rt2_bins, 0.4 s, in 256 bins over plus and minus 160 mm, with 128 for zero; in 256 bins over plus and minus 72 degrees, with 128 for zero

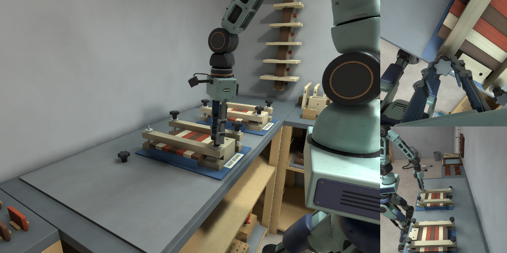R 350 -88 135, 2 -1 -100, 61 -79 2, 35. Base. Camera 147 590 401, 38 -87 -32, -92 -40 0

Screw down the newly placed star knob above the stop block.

0 128 128 128 130 130 48 255 128 128 128
